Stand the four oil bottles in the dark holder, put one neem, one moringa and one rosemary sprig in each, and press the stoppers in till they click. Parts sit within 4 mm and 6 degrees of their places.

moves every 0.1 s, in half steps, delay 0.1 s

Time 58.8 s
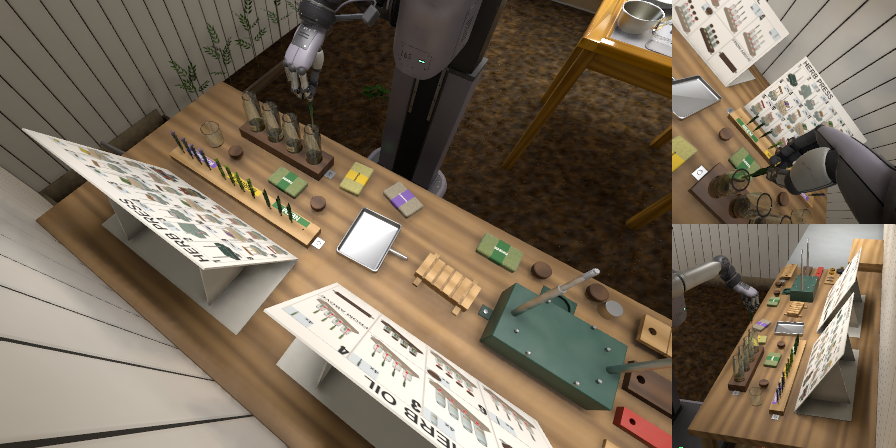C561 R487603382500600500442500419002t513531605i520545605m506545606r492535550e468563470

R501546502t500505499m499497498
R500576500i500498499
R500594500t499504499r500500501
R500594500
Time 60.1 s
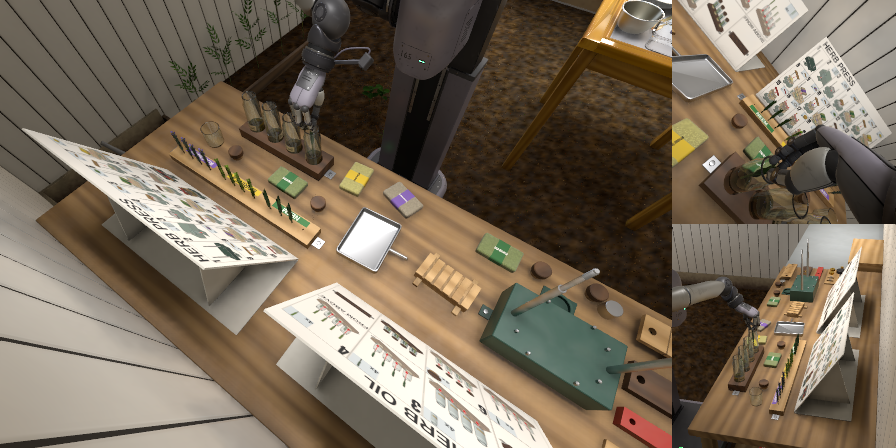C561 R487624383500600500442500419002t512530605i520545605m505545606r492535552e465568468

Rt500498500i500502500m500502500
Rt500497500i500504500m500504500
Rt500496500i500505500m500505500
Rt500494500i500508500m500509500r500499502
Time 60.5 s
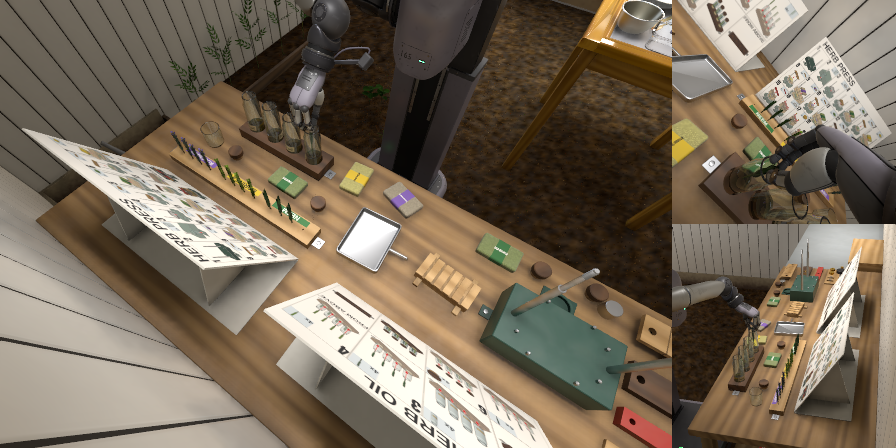C561 R487624382500600500442500419006t512528605i520547606m505547606r492535552e465568468

Rr500499503
hold
Rr500500502
hold
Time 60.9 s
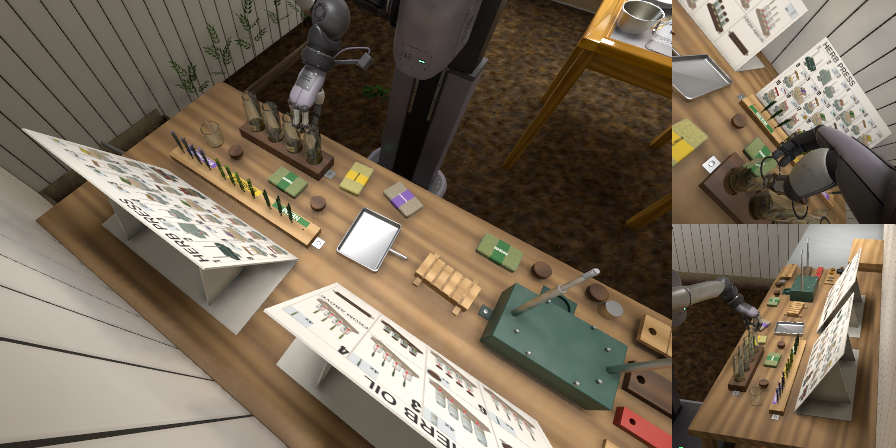C561 R487624382500600500442500419020t512523605i520555606m505556606r492534554e465568468

hold
Ri499500500
hold
R502494499
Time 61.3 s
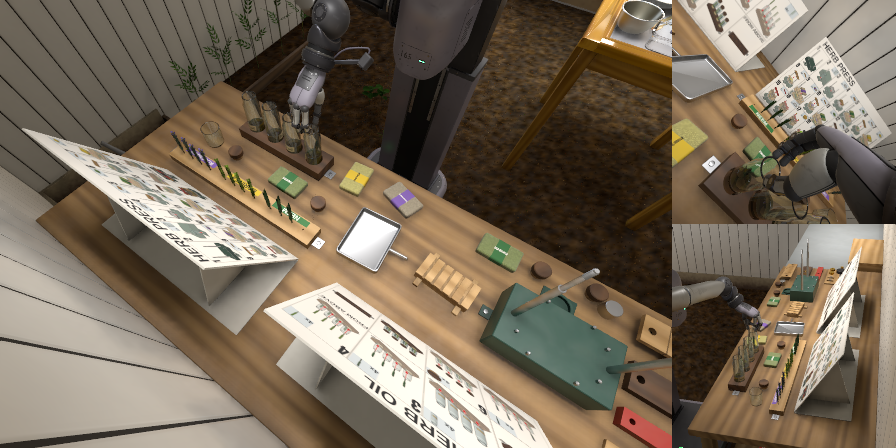C561 R487624382500600500442500419021t512523605i520555606m505556606r492534555e465568468

R503476500
R502454496t500501500
R498434478
R491428453
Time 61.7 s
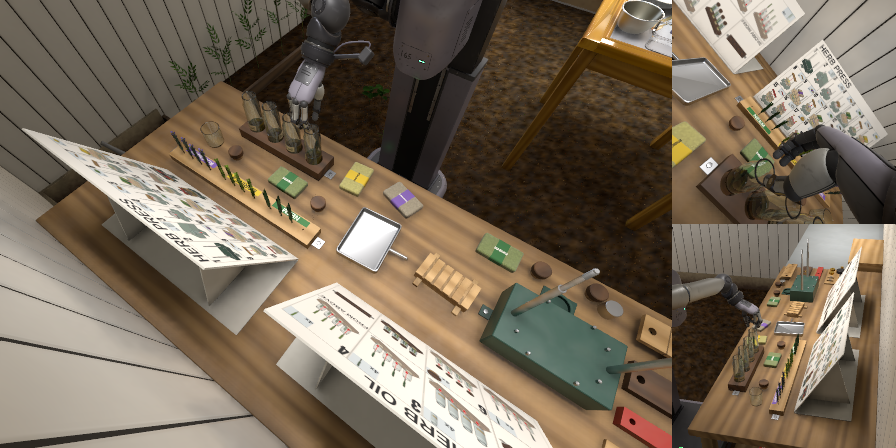C561 R487620382500600500442500419020t512523605i520555606m505556606r492534555e465567468

R481450418
R476480392
R472504374
R470516368
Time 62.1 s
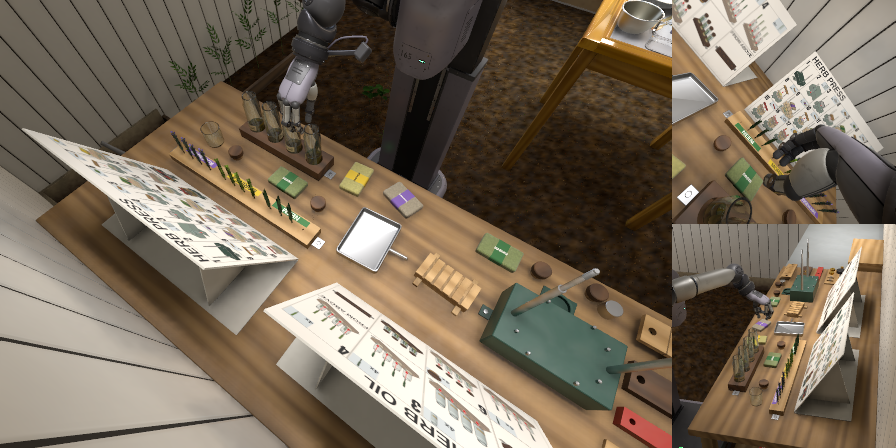C561 R484612369500600501442501419020t512523605i520555606m505556606r492534555e468564461

R469520367
R471522373
R476530392
R481542418
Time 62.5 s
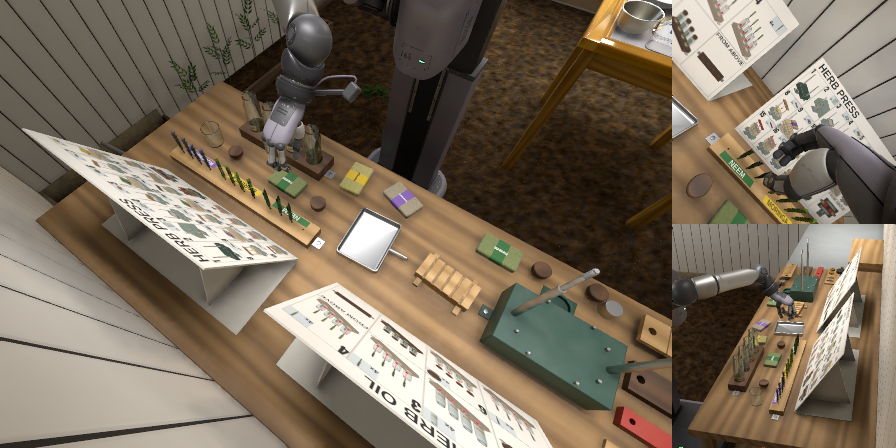C561 R479616348501600501442501419020t512523605i520555606m505556606r492534555e474567443

R488554449
R495564474
R500570490
R502570499
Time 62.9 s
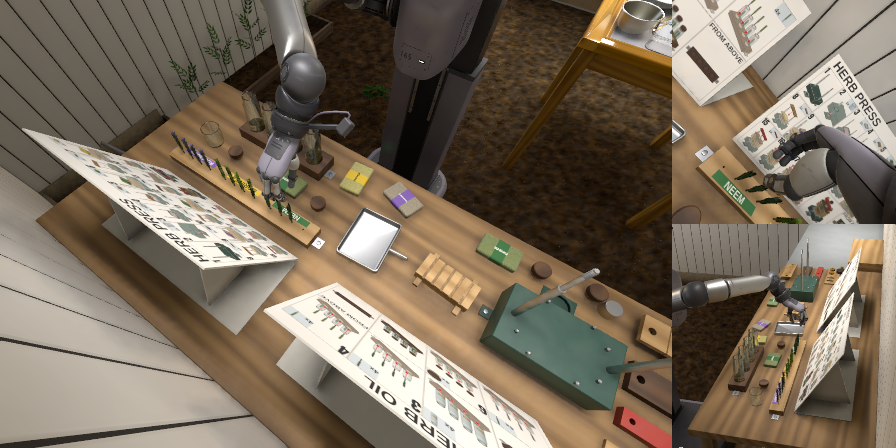C561 R476626339500600500442501419020t512523605i520555606m505556606r492534555e477574432

R503566500e489532493
R503558500
R501538502
R501520502
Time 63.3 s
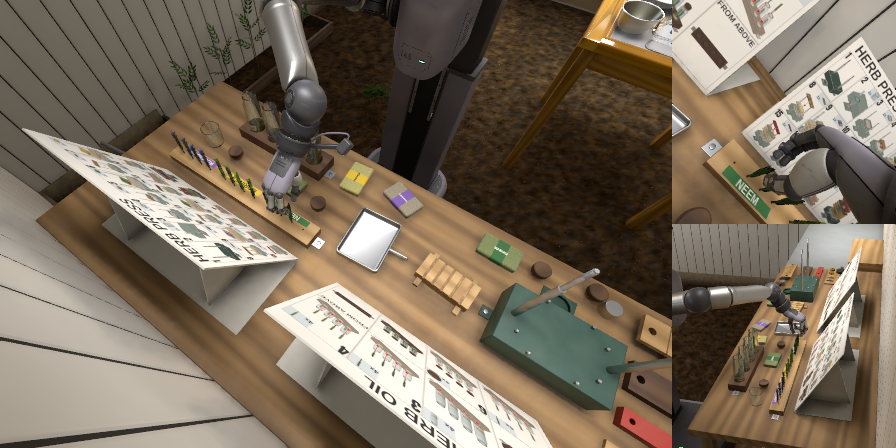C561 R476635339500600500442500419020t512523605i520555606m505556606r492534555e476577431

hold
hold
hold
Rt500506500i500495500m500494500
Ri500494500
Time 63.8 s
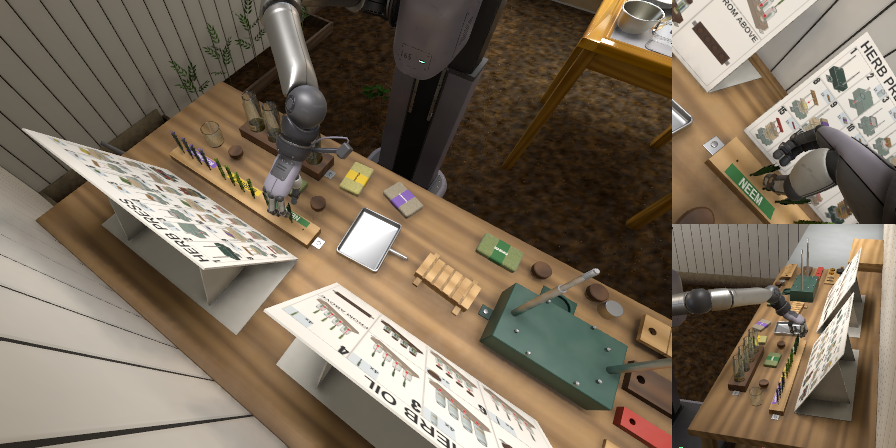C561 R476637339500600500442500419020t512523605i520555606m505556606r492534555e475579431

Rt500506499i500494499m500493499
Rt500506499i500494499m500493499
Rt500505500i500495500m500494500
Rt500502500m500495500
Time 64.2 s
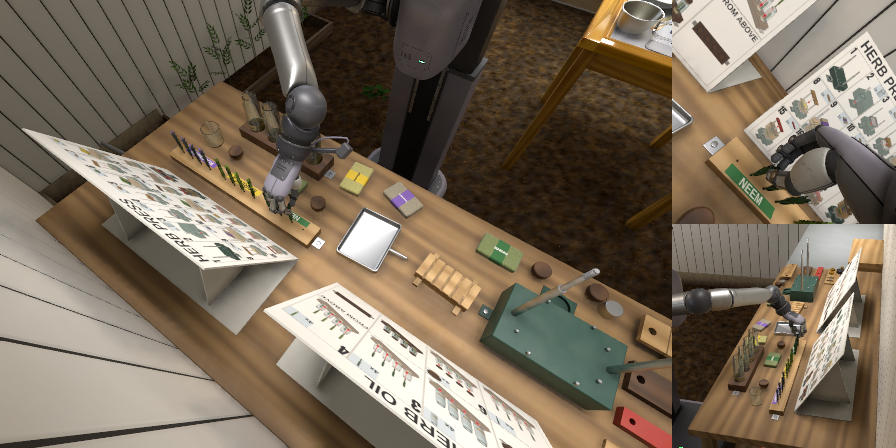C561 R476637339500600500442500419005t512530604i520548605m505548605r492534555e475579431

Ri500500499m500499499
Rt501506498i500499499m500498498r500500498
R502494499t501507497
R503474500t500507498i499497500m500496499r500500497
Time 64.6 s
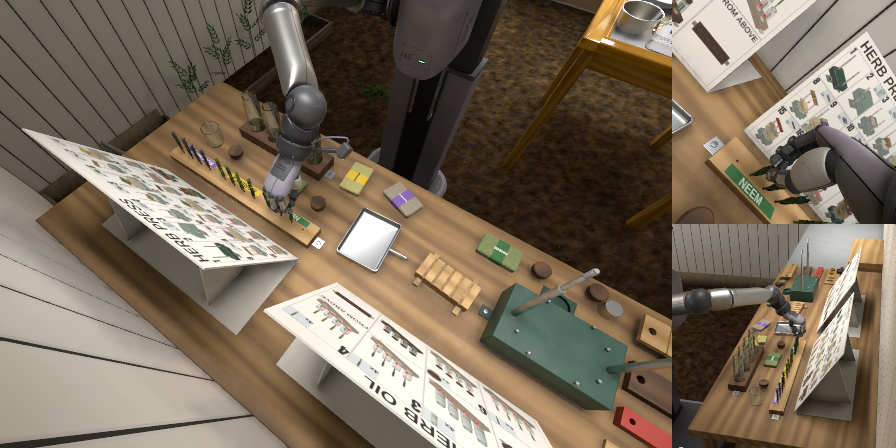C561 R476637339500600500442500419003t513531605i520547605m505547606r492534555e475579431

R503446500i499496499m500496498
R503410500r500500498
R502380503r500500498
R501364512
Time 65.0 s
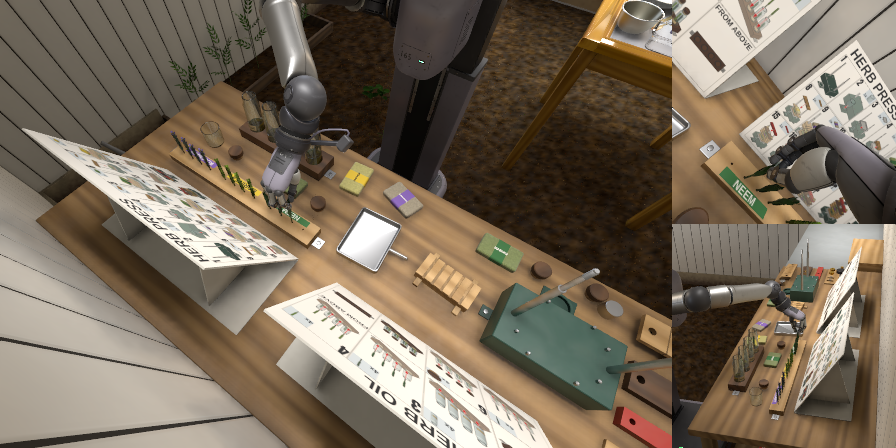C561 R476630339500600500442500419002t513532605i520546605m505546605r492534552e476576432

R503362526
R502378557i499498499m500497499r500501499
R501402588
R499438618
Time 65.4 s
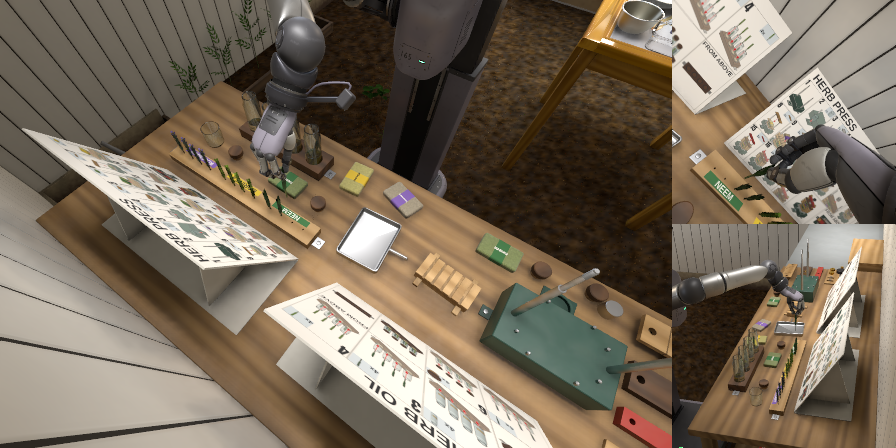C561 R476609342500600500442500419002t513532605i520546605m505546605r492534550e477568437

R498466634
R498486644
R500496645
R501502644
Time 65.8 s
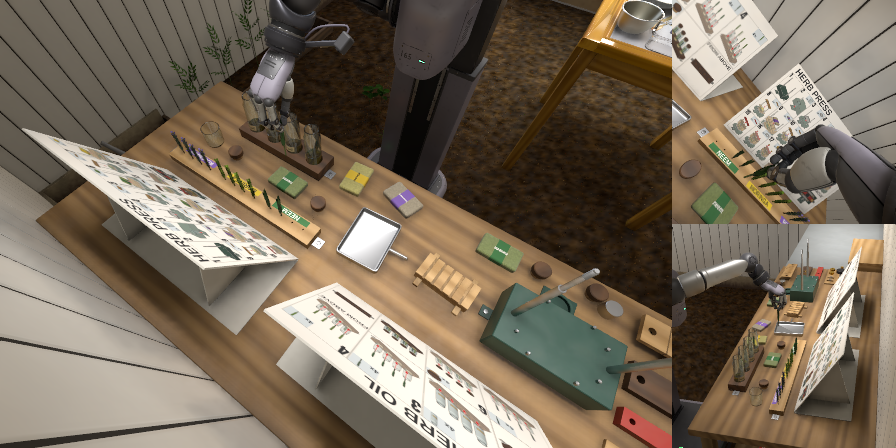C561 R475600365500600499442499419002t513532605i519547605m505546606r492535550e469563461

R501506637
R501512614
R500518584
R501516550
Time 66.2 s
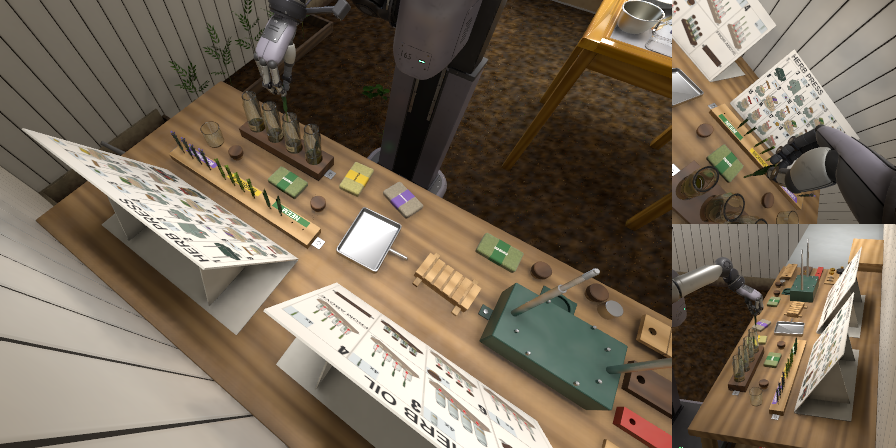C561 R475601385500600499442499419002t513532605i519547605m505546606r492535550e465567476

hold
hold
hold
hold
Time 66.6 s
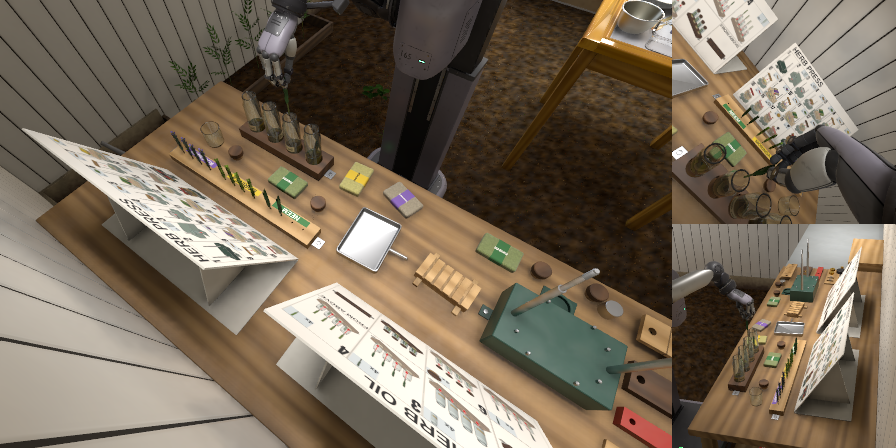C561 R475603391500600500442500419002t513532605i519547605m505546606r492535550e464569482

R501522502t498505498
R501548502t498504499m500497499
R500578500i500498500
R500594500r500500501
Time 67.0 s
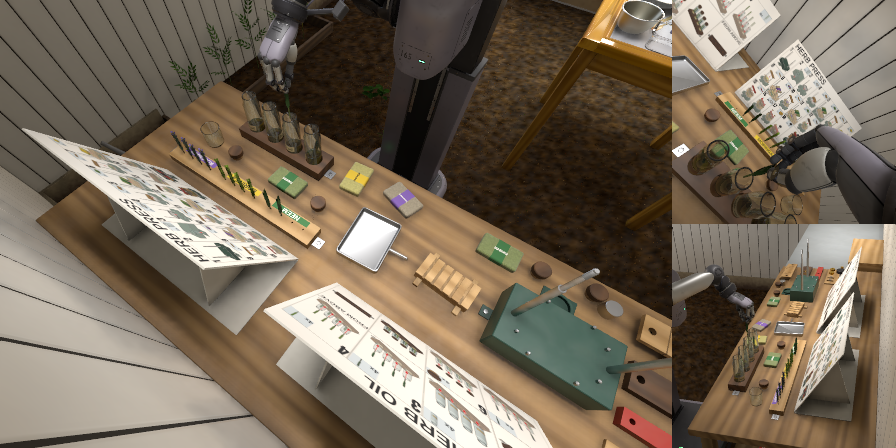C561 R475609392500600500442500419002t512531605i520547605m505546606r492535550e463571482

R500592500t499504499m500498499
R502578499
R502550499t500503499i500499499r500500501
R503526500
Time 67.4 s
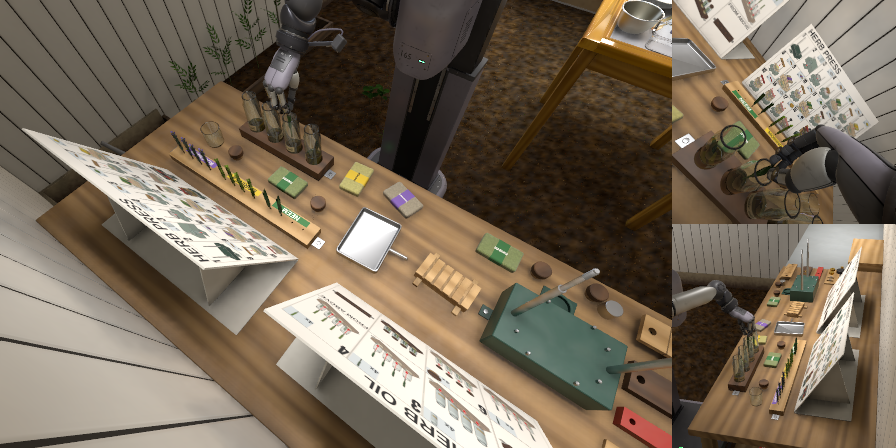C561 R475622392500600500442500419002t512531605i520546606m506546606r492535551e462575482

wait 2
Rr500499501
hold
Rt500502500i500499500m500499500
R502498499t500499500i500499500m500499500r500501499
